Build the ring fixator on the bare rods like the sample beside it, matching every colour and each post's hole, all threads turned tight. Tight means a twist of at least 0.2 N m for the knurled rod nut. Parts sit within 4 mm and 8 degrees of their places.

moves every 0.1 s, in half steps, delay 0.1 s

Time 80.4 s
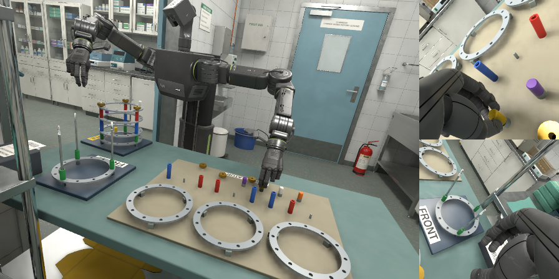C519 R392536467500600500519500402030t512518605i520561605m505561605r492534556l483533550e367483562 L558592423500600500532500595006t512470604i520449605m505453605r492466549l482467544e578516511

L499482504
L495464503m500502499r499499499l500499499e504502509
L476440507
L450424511
L416432516500498500500
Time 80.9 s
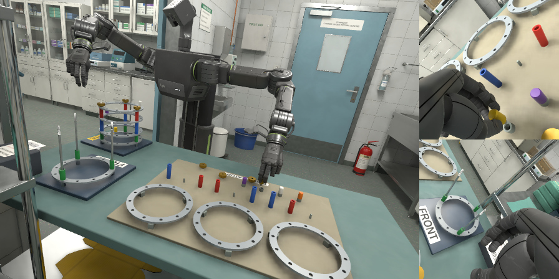C519 R392536467500600500519500402030t512518605i520561605m505561605r492534556l483533550e367483562 L554585423500600500532500595006t512470604i520449605m505454605r491465548l482466543e579515513

L389448519500496500500t501491497i499506498r500499499l500499500
L370464521500494500500t501490497i499507498e491494475
L361472523500494500500t501489497m500503499r500499499e489506467
L359474523500494502500
L359474523500494502500t502489496i499509497m500504498
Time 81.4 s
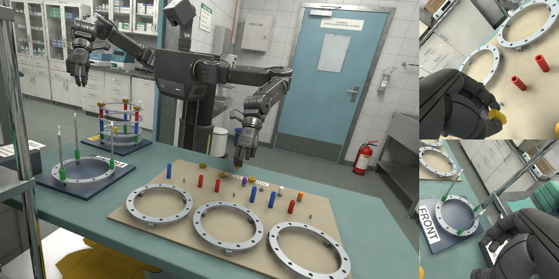C519 R392536467500600500519500402030t512518605i520561605m505561605r492534556l483533550e367483562 L530577427501600500529500596005t512469604i520449605m505454605r491464547l482465543e578514509

L359474523500494502500t501491497i499507498m500503499
L359476525500494500500t501494498i499506498m500502500
L359476525500494500500t501495498i498505498m500501500r500500501
L359474523500494502500t501497499i499504499m501500500l500501501
L359474523500494502500t501497499m500499500r500501502l501501502
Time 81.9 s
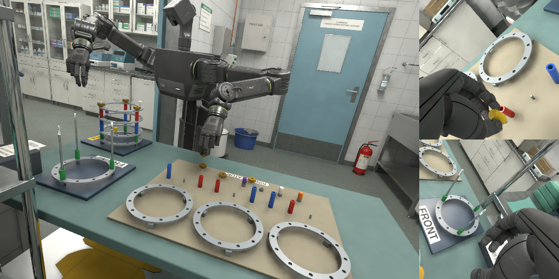C519 R392537467500600500519500402030t512518605i520561605m505561605r492534556l483533550e367483562 L501572431501600500525500597006t512470604i520449605m505454605r491464548l482465543e570516495

L359474523t501494498i499506498m500500499r500501502
L359476525500496502500m500501500r500500501
L359476525500494502500t501493498i498507498m500502500
L359474525500494500500t502489496i498508497m500503499r500499499l500499499
L359476525500494500500r500499498e375500411
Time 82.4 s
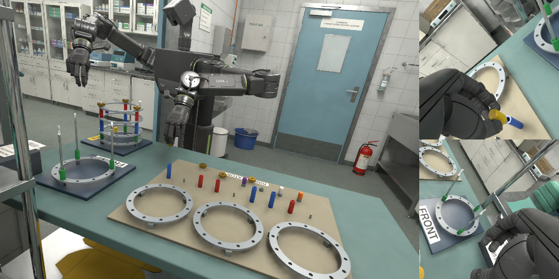C519 R392536467500600500519500402030t512518605i520561605m505561605r492534556l483533550e367483562 L473568435500600500521500598005t512469604i520449605m505455605r492465549l482466545e553518476

Re502504499 L359476525t502490497m500502499l500500498e366468422
L359474525498496500500l500500499e357438434
L362474521498494500500e352428447
L366480518498494500500t502489496r500500499e355430462
L386502506e366442477
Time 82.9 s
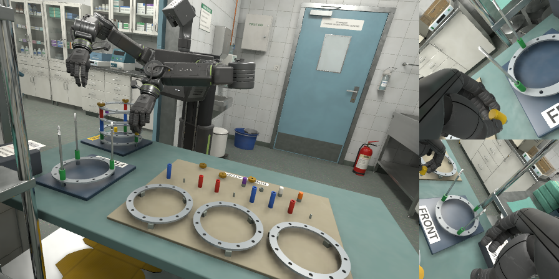C519 R392537467500600500519500402030t512518605i520561605m505561605r492534556l483533550e367483562 L447564439500600501518499598005t512469604i520449605m505455605r492464548l482465543e531512464

L409528493498496501500e386456488
L441552478t502490497e415474495
L468568470
L486578464
L494580462500500500500
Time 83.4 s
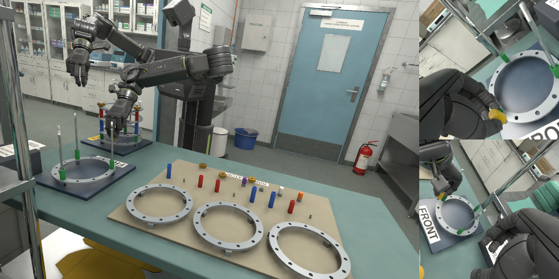C519 R392536467500600500519500402030t512518605i520561605m505561605r492534556l483533550e367483562 L432573435500600500515500599005t512469604i520449605m505455605r492464547l482465543e508505461

L497572467
L500560473t502491497i499507498m500501500
L502538484
Lt502492498
Lt501496499i499505499m500499500
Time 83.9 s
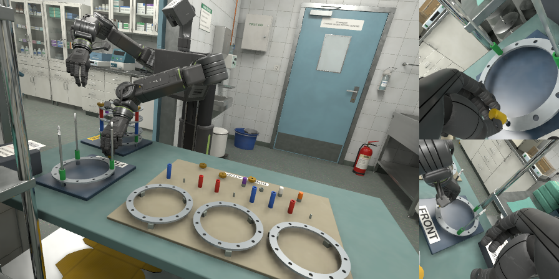C519 R392536467500600500519500402030t512518605i520561605m505561605r492534556l483533550e367483562 L431584429500600500516500599005t512469604i520449605m505454605r492464547l482465543e505510460

Lr500500501l500500501
L500500502t501496499i499504499r500501502l501501502
Lt501497499r500501503
L501500504495500503500t501498500i499503499l501501502
L505504505487500505500r500501502
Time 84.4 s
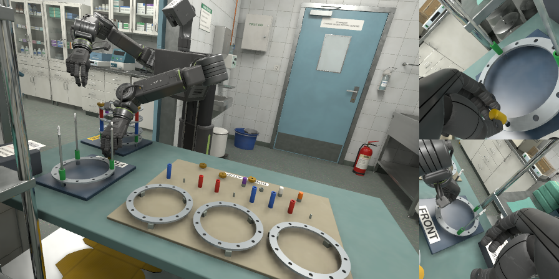C519 R392536467500600500519500402030t512518605i520561605m505561605r492534556l483533550e367483562 L431584429500600499516501599006t512470604i520449606m505454605r492465550l482466545e505511460

L506506508482500506500r500501502l500500502
L506508508t501498499e498504500
L503508505i500502499r500500502
L501508502l500501501
L500510502t501497499i499504499
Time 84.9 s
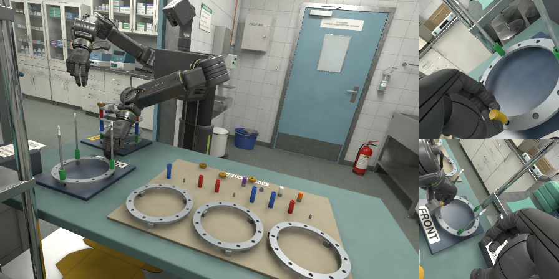C519 R392536467500600500519500402030t512518605i520561605m505561605r492534556l483533550e367483562 L432586430497600491515509598007t513471605i520449605m505454605r492466552l482466547e506512460

L500512502t501493498i499505498m500501499
L501512504t501492498i499506498m500502499r500500498l500499498
L501510504t501491497l501499498
L501508504r500500498
Lr500500498l500499498
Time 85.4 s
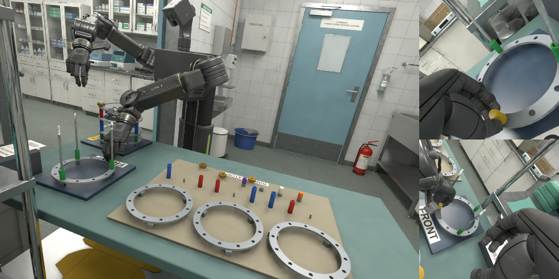C519 R392536467500600500519500402030t512518605i520561605m505561605r492534556l483533550e367483562 L432588430497600491515509598005t512469604i520449605m505454605r492466551l482466546e506513460

Lt502493498i498507498r500500498
hold
Lr500499498l500500498
hold
hold
hold
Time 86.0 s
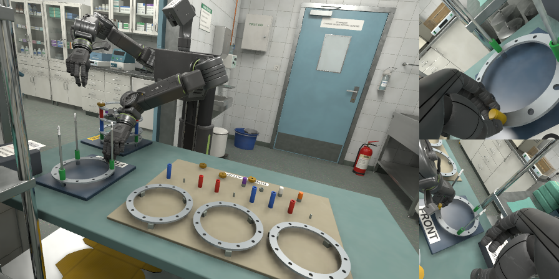C519 R392536467500600500519500402030t512518605i520561605m505561605r492534556l483533550e367483562 L432589430497600491515509598005t512469604i520449605m505454605r492465548l482466543e505513460

hold
L501500502
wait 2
Lt501496499i500504499m500501500
Lt499500500i500501500m500499500
Lt500501500i500499500
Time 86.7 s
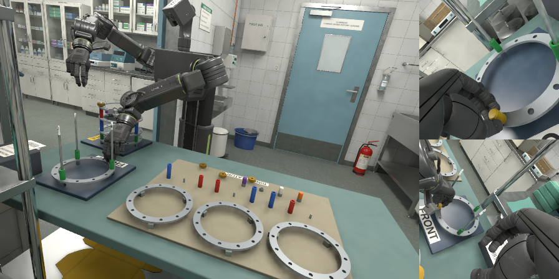C519 R392536467500600500519500402030t512518605i520561605m505561605r492534556l483533550e367483562 L432589430497600491515509598005t512469604i520449605m505454605r492465548l482466543e506513460

Lt500502500i499498500m500498500
Lt500502500i499498500m500497500
Lt500503500i500497500m500496500
Lt500506500i500495500m500491500r500500502l500500502
Lt501506500i500497500r500502503l500501503
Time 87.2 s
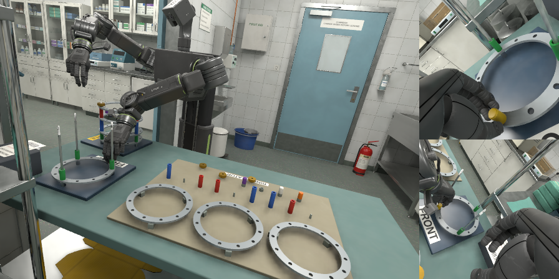C519 R392536467500600500519500402030t512518605i520561605m505561605r492534556l483533550e367483562 L432589430497600491515509598013t512473604i520445606m505450605r492465548l482466543e506513460

Lr500501505l501502503
Ll501501504
Lr500500502
Lr500500502
R494500501 L495490503t500504500i500497499m500496500l500500502
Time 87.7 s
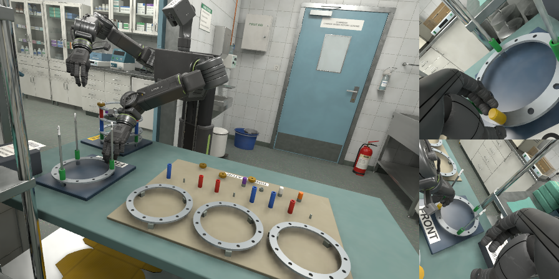C519 R392536467500600500519500402030t512518605i520561605m505561605r492534556l483533550e367483562 L432589430497600491515509598023t513478604i520443606m505443605r492466553l482467548e506513460

R481502494500498500500 L489474504r500500502
R455508481500496500500 L476446505i500497500
R423516468500494500500 L459416507e474460504
R397524456500494500500 L445388508e468448507
R383530448498494501500 L436372510e458440511
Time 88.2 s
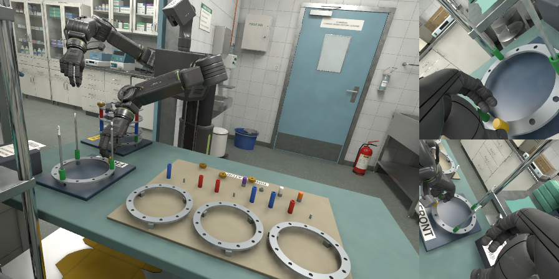C519 R384538463500600501522500402030t512518605i520561605m505561605r492534556l483533550e366490559 L428580430497600491515509598030t513482604i520439605m505440605r492466555l482467550e503508460

R392530454498494501500 L434366511e451428517
R415528466 L436364512e445418524
R445518479 L436370512498508500500e449420527
R471510491500498502500 L438382512500518500500e459436525
L444412510500532498500
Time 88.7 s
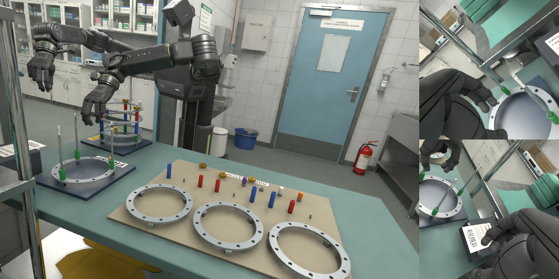C519 R367543455500600500525500403030t512518605i520561605m505561605r492534556l483533550e368499552 L416557431497600491516509598030t513482604i520439605m505439605r492466555l482467550e495496463

L455446508500542498500
L466472504500548498500
L472488504500550498500
L476494505502552499500
L476496505502552499500
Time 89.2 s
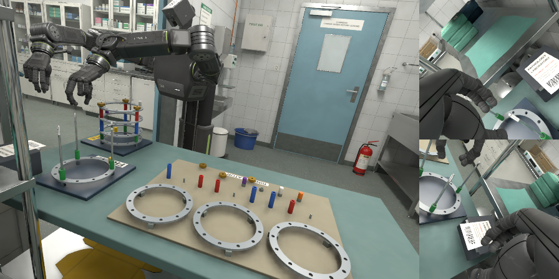C519 R365544455499600500525501403030t512518605i520561605m505561605r492534556l483533550e369501551 L406545433497600493545508589030t513482604i520439605m505439605r492466555l482467550e494492465

L476496505502552499500e501514494
L474496504500552498500e497514495
L474496504500552498500e493516496
L474496506500552498500
L474496506502552499500
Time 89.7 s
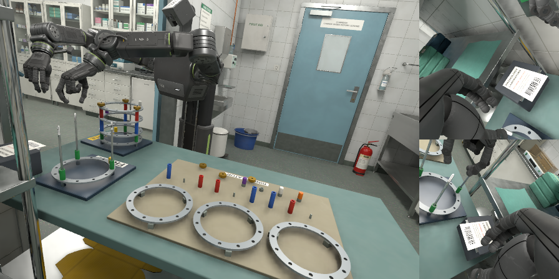C519 R365544455499600500525500403030t512518605i520561605m505561605r492534556l483533550e368500551 L401545433497600495572506569030t513482604i520439605m505439605r492466555l482467550e494494464

L474494504502554499500
L474494504502554499500
L474496504500552498500
L474496506500552498500
L474496506500552498500
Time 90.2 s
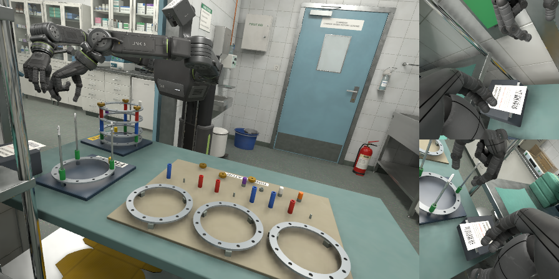C519 R365544455499600500525500403030t512518605i520561605m505561605r492534556l483533550e368501551 L395544434498600498593503536030t513482604i520439605m505439605r492466555l482467550e490501463

L476496507500552498500
L476496507501552496500
L478498505500546498500
L482502506502536499500
L490502506502524500500
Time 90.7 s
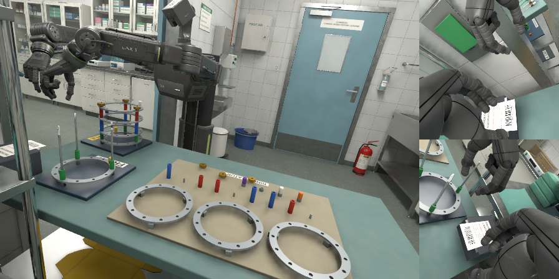C519 R365544455499600500525500403030t512518605i520561605m505561605r492534556l483533550e368501551 L391544434500600500600500505030t513482604i520439605m505439605r492466555l482467550e482506464

hold
hold
hold
hold
hold
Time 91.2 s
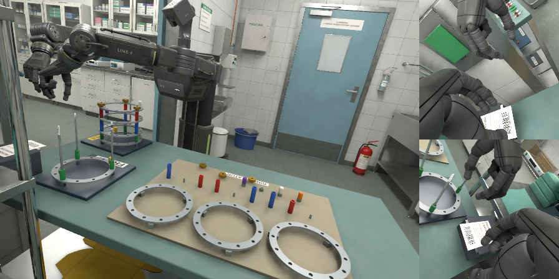C519 R365544455499600500525500403030t512518605i520561605m505561605r492534556l483533550e368501551 L389544435499600501600501494030t513482604i520439605m505439605r492466555l482467550e478507465

hold
hold
R503498503
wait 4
B499505501
B496515503
B493525505
R515496497500500500500 B490535508
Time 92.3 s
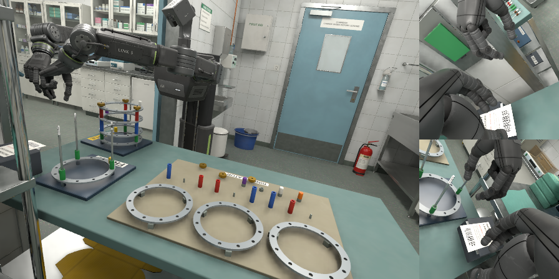C519 R368544453500600500526500403030t512518605i520561605m505561605r492534556l483533550e374500547 L392544433500600500600500495030t513482604i520439605m505439605r492466555l482467550e485507463

B487544510
R508498500 B485551511
B484556512
B483560514
B482562514
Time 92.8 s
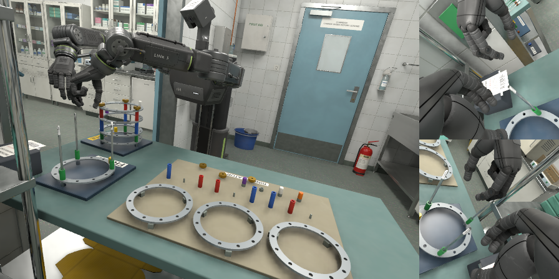C519 R397543440500600500529500404030t512518605i520561605m505561605r492534556l483533550e396501536 L422544421499600501600501498030t513482604i520439605m505439605r492466555l482467550e510507455

B482563514
B483562514
B483559514
B484554512
B486548511
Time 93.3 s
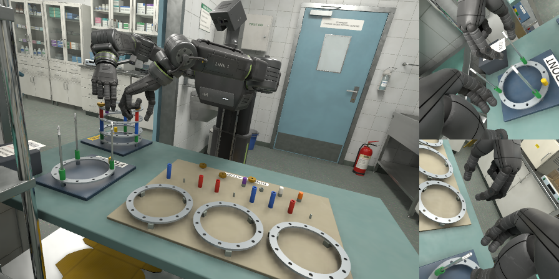C519 R438543422500600500534500406030t512518605i520561605m505561605r492534556l483533550e431501518 L463544405499600501600501504030t513482604i520439605m505439605r492466555l482467550e549507444

B489540509
B491532507
L495500505 B494522505
B497512503
B499505501
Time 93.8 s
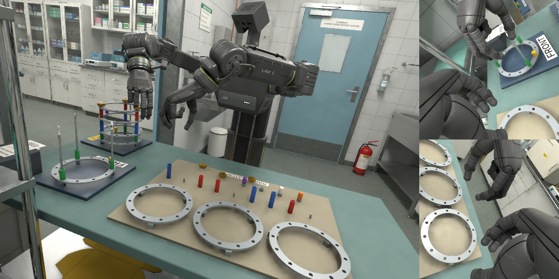C519 R462544413500600500537500407030t512518605i520561605m505561605r492534556l483533550e453501509 L488544396499600501600501507030t513482604i520439605m505439605r492466555l482467550e572507438

B499509502
B497518504
B496529506
B494539508
B493547511
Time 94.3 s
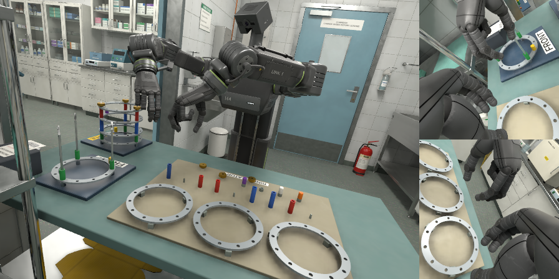C519 R472544409500600500539500408030t512518605i520561605m505561605r492534556l483533550e466501502 L499544392500600500600500508030t513482604i520439605m505439605r492466555l482467550e587507433

B492553512
B491557513
B490561513
B490563514
B490563514
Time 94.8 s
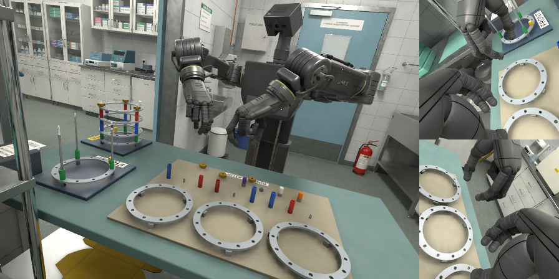C519 R509544393500600500543500410030t512518605i520561605m505561605r492534556l483533550e498501486 L536544378500600501599500513030t513482604i520439605m505439605r492466555l482467550e622507423

B490561514
B491558513
B492553512
B493547511
B494540509
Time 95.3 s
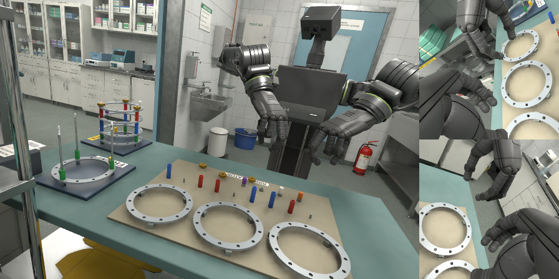C519 R547544379500600500548500412030t512518605i520561605m505561605r492534556l483533550e530501472 L575544365499600501598501518030t513482604i520439605m505439605r492466555l482467550e657507415

B496531507
B497521505
L495498505 B498511502
hold
hold
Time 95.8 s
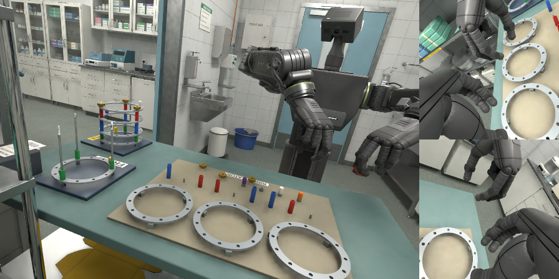C519 R562544374500600500549500413030t512518605i520561605m505561605r492534556l483533550e540501468 L590544361499600501598501520030t513482604i520439605m505439605r492466555l482467550e668507413

hold
hold
hold
hold
hold
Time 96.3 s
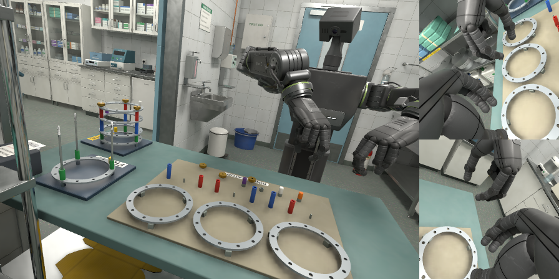C519 R562544374500600500549500413030t512518605i520561605m505561605r492534556l483533550e540501468 L590544361499600501598501520030t513482604i520439605m505439605r492466555l482467550e668507413

hold
R499510506 L499510504
R501524506 L501524504
R499554506 L501552506
R499582506 L498580508
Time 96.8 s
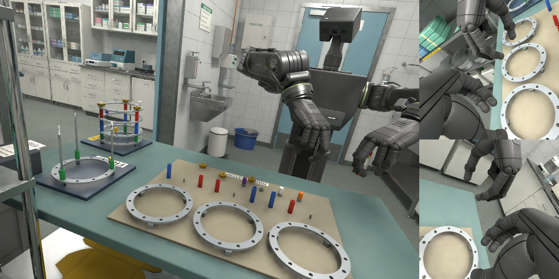C519 R562546374500600500549500413030t512518605i520561605m505561605r492534556l483533550e539502468 L590546361499600501598501520030t513482604i520439605m505439605r492466555l482467550e669509413

R496606507 L498602508
R494618507e495560497 L498618508498500500500
R496624509e499560496 L498622510
R496624509 L498622510499502498500e487558505
R498614510500502500500r500500499 L500612508e480556506
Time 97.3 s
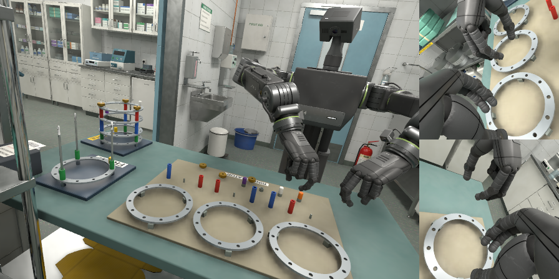C519 R561568375500600500549500413030t512518605i520561605m505561605r492534556l483533550e538513467 L589568362500600500598500520030t513482604i520439605m505439605r492466555l482467550e669521412

R498600508 L501598506e480548508
R499578506 L501578506
R501558504 L501558504
R501532504 L501532504
R501516504
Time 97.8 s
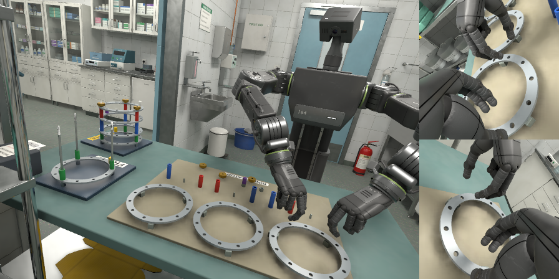C519 R560585375500600500548500412030t512518605i520561605m505561605r492534555l483533550e539522466 L589585362500600500598500519030t513482604i520439605m505439605r492466555l482467550e667528413

L501504504
hold
hold
hold
R501508502 L501508502
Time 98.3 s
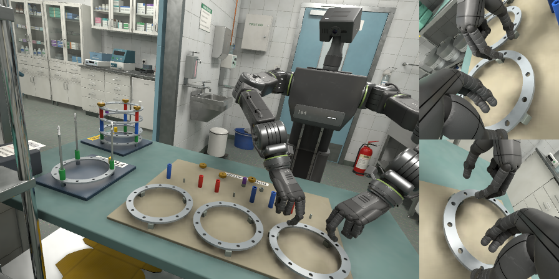C519 R560587376500600500548500412030t512518605i520561605m505561605r492534555l483533550e539523466 L589587362500600500598500519030t513482604i520439605m505439605r492466555l482467550e667529413

R501518504 L502518500500500502500
R501528504 L502528500
R501530502 L502532500
R503528503 L501528502
R501522502t500504500i500497500m500497500 L501522504t500497500i500503500m500502500
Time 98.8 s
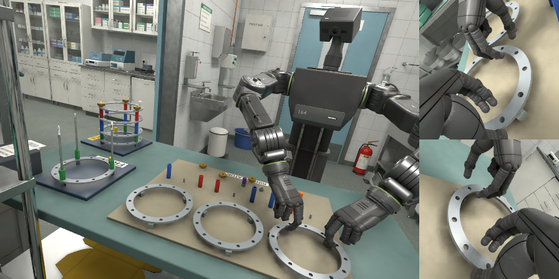C519 R560591376500600501548500412030t512518605i520561605m505561605r492534555l483533550e540525466 L589591362500600500598500519030t513482604i520439605m505439605r492466555l482467550e666531414

R501514504t500507500i500495500m500495500 L501512502t500495500i500505500m500504500
R501508504i500495500m500495500 L501506502t500495500i500505500m500504500
Rt500506500i500495500m500495500 L501502504t500496500i500505500m500504500
Rt500506500i500495500m500495500 Lt500496500i500505500m500504500
Rt500506500i500495500m500495500 L501500504i500505500m500504500
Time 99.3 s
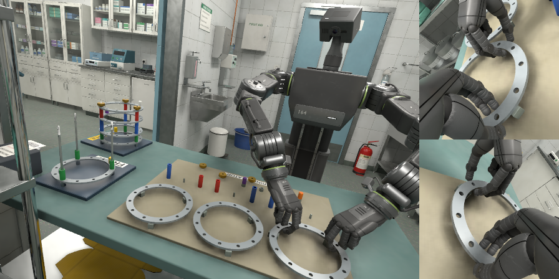C519 R560594375500600500548500412016t512526605i520554606m505554606r492534555l483533550e541528466 L589594362500600500598500519017t513476604i520446605m505445605r492466555l482467550e665533414

Rt500502499i500499499m500499499 Lt500496500i500505500m500504500
Rt501508497i499497498m500497498 Lt500499500i500501500m500499500
Rt501514495i499494498m500495497r500500498l500500498 Lt500494498i500503499m500502499r500500499
Rt502517494i499492498m500492497 Lt501488496i499505498m500504498r500500498l500500498
R501498504498500500500t502516495r500500497l500500498 Lt501485495i499507497m500506497r500500497
Ri499492498l500500498 Ll501500498
Rr500500498 Li499508498m499506498r500500498l501500498
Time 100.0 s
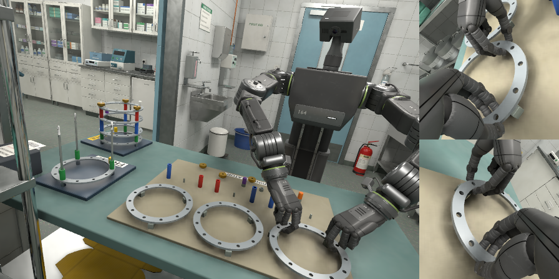C519 R560594375500600500548500412013t512528604i520553605m506553605r492534553l482533548e541528466 L589594362500600500598500519013t513474604i520449605m506447604r492466553l482467548e665533414

Rr500500498l500500498 Li499508498r500500498
Lr500500498l500500498
Rr500500498l500501498
L503496505r499500498l500500498
Rr500501498l500501498
hold
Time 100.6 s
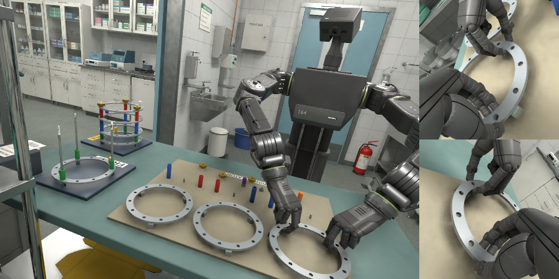C519 R560594376500600500548499412013t513528605i520553605m506553605r492533550l482534545e541528466 L589594362500600500598500519013t513474604i520449606m505447605r492467550l482467545e665533414

Lr500499498l500499499
hold
Rr500501499l500501499
hold
R501492504 L501492504
R501484504498500501500 L501484504498500501500r500499499l500499499
R501466504495500503500m499493497r499501499 L501466504496500501500
R503446505493500504500 L503446505491500504500
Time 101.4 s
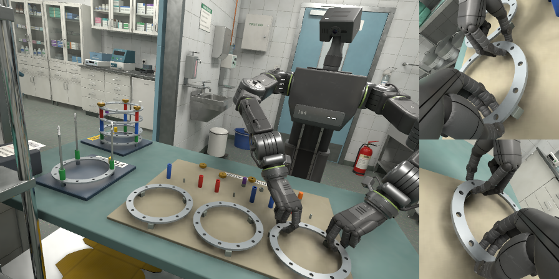C519 R560593376500600499548499413013t513528605i520553605m506553605r492535547l482535543e540526466 L589593362499600499598501519013t513474604i520449606m505447605r492465547l482465543e666532414

R503428507491500504500 L503426505489500504500e529458490
R504416507488502506500 L505416505488500506500e529452488
R507408506 L505408503493504504500
R511400505493506503500 L508400500495506503500
R513396505496508501500e496430507 L511394496498508501500
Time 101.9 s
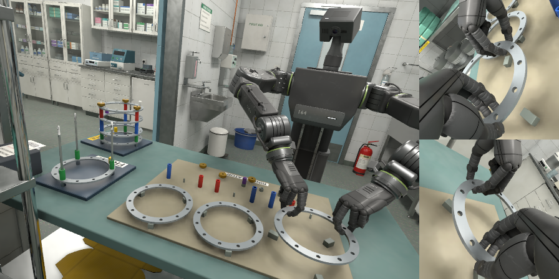C519 R561578376497600493548495412013t513528605i520553606m505553605r491536547l482535543e535514469 L590578362497600493598505518013t513473604i520449606m505447605r492465547l482465543e673523412

R517392506498510501500e503426507 L511390496498510501500
R519390506500510500500e509428506 L513390495498512501500
R521388505500512500500e513434505 L516390493500512500500
R532394503500512500500e522436501 L527394492500512500500
R549404499500512500500e536438494 L544404488500512500500
